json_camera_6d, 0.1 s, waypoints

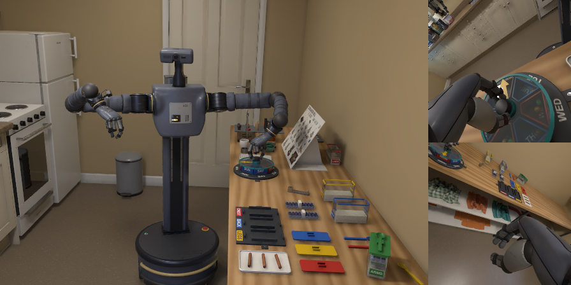R -442 -34 1802, 3 96 29, 89 10 -44, 15, tips 15 32 124, 23 62 126, 7 62 125, -10 40 66, -22 39 59. L 217 74 2041, -3 96 29, 99 -2 16, 24, tips 16 -27 124, 24 -66 126, 6 -66 126, -10 -42 56, -22 -42 51. Base. Camera 744, 3 -96 -29
{"right": {"position": [-0.442, -0.034, 1.802], "rotation": [0.445, -0.270, 0.854, 0.895, 0.100, -0.435], "gripper": 0.015, "thumb": [0.015, 0.032, 0.124], "index": [0.023, 0.062, 0.126], "middle": [0.007, 0.062, 0.125], "ring": [-0.010, 0.040, 0.066], "little": [-0.022, 0.039, 0.059]}, "left": {"position": [0.217, 0.074, 2.041], "rotation": [-0.154, -0.292, 0.944, 0.988, -0.018, 0.155], "gripper": 0.024, "thumb": [0.016, -0.027, 0.124], "index": [0.024, -0.066, 0.126], "middle": [0.006, -0.066, 0.126], "ring": [-0.010, -0.042, 0.056], "little": [-0.022, -0.042, 0.051]}, "base": [0.000, 0.000, 0.000]}

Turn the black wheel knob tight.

{"right": {"position": [-0.443, -0.034, 1.801], "rotation": [0.446, -0.268, 0.854, 0.895, 0.111, -0.432], "gripper": 0.016, "thumb": [0.015, 0.032, 0.124], "index": [0.023, 0.062, 0.126], "middle": [0.007, 0.062, 0.125], "ring": [-0.010, 0.040, 0.065], "little": [-0.021, 0.039, 0.059]}, "left": {"position": [0.216, 0.074, 2.041], "rotation": [0.471, -0.244, 0.848, 0.881, 0.167, -0.442], "gripper": 0.010, "thumb": [0.016, -0.041, 0.121], "index": [0.023, -0.057, 0.124], "middle": [0.006, -0.058, 0.122], "ring": [-0.009, -0.041, 0.057], "little": [-0.022, -0.042, 0.051]}, "base": [0.000, 0.000, 0.000]}
